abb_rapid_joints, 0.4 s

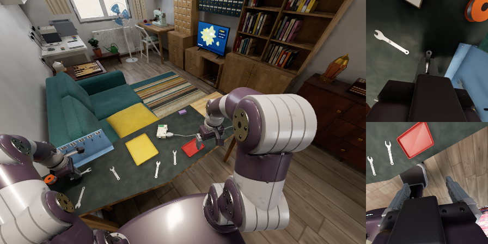R joints 17 -11 26 118 0 48 -17, 316 -266 183, 0 0 -100, 0 -100 0, 94. L joints 27 38 14 90 1 38 79, 450 388 46, 0 -1 -100, 96 28 0, 10. Torso joints 600. Base. Camera 17 -27 717, 65 -24 -73, -34 -94 0
T_ROB_R: MoveAbsJ [16.9,-10.9,25.6,117.7,0.0,47.5,-16.9], vmax, fine, tool0;
T_ROB_R: g_MoveTo 94.0;
T_ROB_L: MoveAbsJ [27.3,37.6,13.8,90.2,0.6,38.5,78.7], vmax, fine, tool0;
T_ROB_L: g_MoveTo 9.9;
Set_torso [600.3];
Set_base [0.0,0.0,0.0];

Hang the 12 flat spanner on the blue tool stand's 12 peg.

T_ROB_L: MoveAbsJ [27.3,37.6,13.6,90.1,0.6,39.0,78.7], vmax, fine, tool0;
T_ROB_L: g_MoveTo 0.0;
